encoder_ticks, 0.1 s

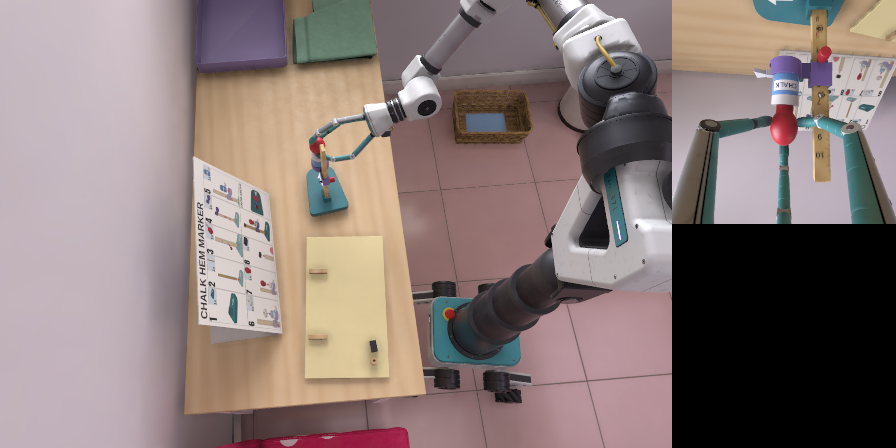R joints 63 80 -118 100 -88 -34 105, 541 -350 989, 90 30 -33, -11 87 47, 38, tips 0 -26 197, 20 15 198, -21 12 199. Torso joints 528. Camera 438 299 2063, 4 -37 -93, -100 -6 -2
2764,2956,706,3181,1043,1657,3248,38,0,-26,197,20,15,198,-21,12,199,528

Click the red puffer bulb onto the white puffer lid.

2764,2956,706,3181,1041,1658,3254,39,0,-26,197,21,16,199,-22,13,199,528
